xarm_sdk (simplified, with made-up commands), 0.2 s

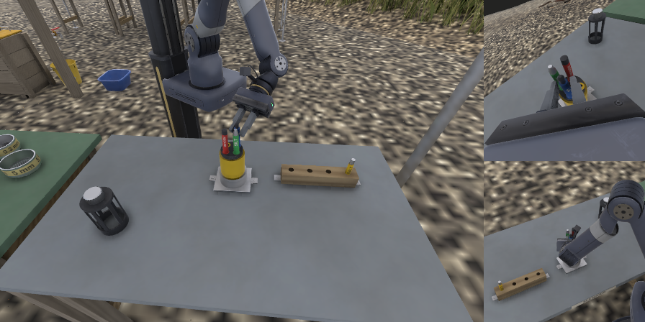R 437 -270 196, 3 -85 -53, -100 -3 0, 25. Base. Camera 767 -693 582, -44 58 -69, 80 59 -1
arm.set_servo_cartesian([436.9, -270.3, 195.6, -179.6, -58.1, -88.5])
arm.set_gripper_position(190)
base.move(0.0, 0.0, 0.0)

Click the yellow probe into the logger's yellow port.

arm.set_servo_cartesian([436.2, -264.4, 199.1, -179.6, -58.1, -88.5])
base.move(0.0, -0.1, 0.0)
